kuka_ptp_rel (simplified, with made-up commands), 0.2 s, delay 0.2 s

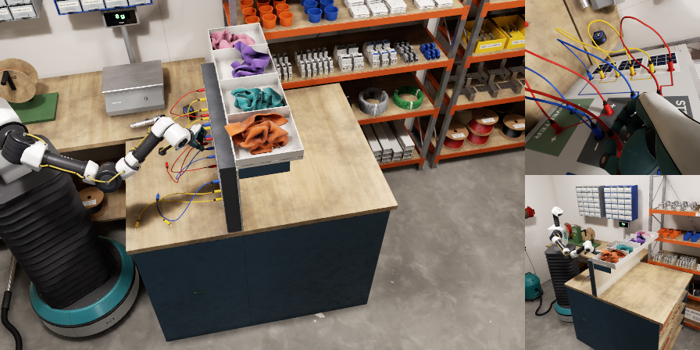R joints 49 37 76 57 -85 -78, 626 -454 257, 52 -25 -82, 44 90 0, 1, tips 19 35 106, 19 57 107, 6 46 62, -10 44 56, -22 42 51. Torso joints 408. Base. Camera -109 -1789 1691, 41 54 -73, 77 -64 -3

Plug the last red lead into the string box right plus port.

PTP_REL {A1 2.58, A2 -0.54, A3 -4.31, A4 0.65, A5 -1.42, A6 -3.79}
GRIP(0.0)
